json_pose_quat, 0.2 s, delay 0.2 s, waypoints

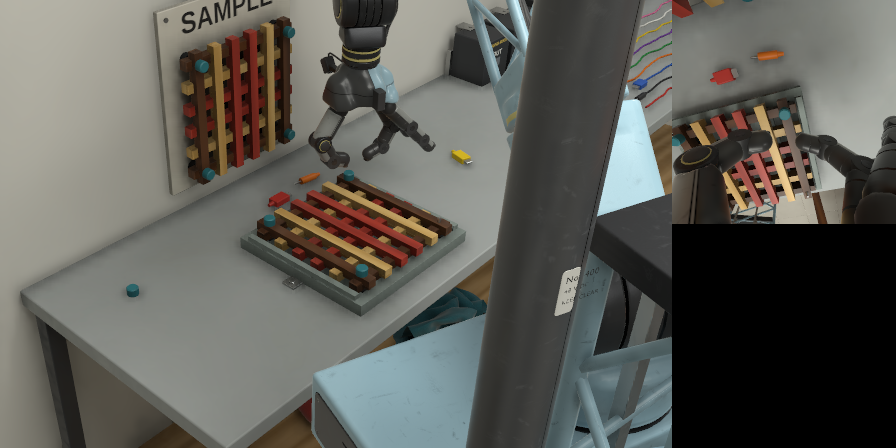R 749 -140 927, 0 1 -100, 5 -100 -1, 27, tips 0 -26 158, 30 124 157, 0 24 160, -30 125 157. Camera -377 513 1676, 73 -40 -56, -47 -88 2
{"arm": {"position": [0.749, -0.140, 0.927], "rotation": [0.004, -1.000, -0.025, -0.001], "gripper": 0.027, "thumb": [0.000, -0.026, 0.158], "index": [0.030, 0.124, 0.157], "middle": [0.000, 0.024, 0.160], "ring": [-0.030, 0.125, 0.157]}}

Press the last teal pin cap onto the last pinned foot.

{"arm": {"position": [0.729, -0.050, 0.937], "rotation": [0.001, -1.000, -0.018, 0.001], "thumb": [0.000, -0.025, 0.157], "middle": [0.000, 0.024, 0.161]}}
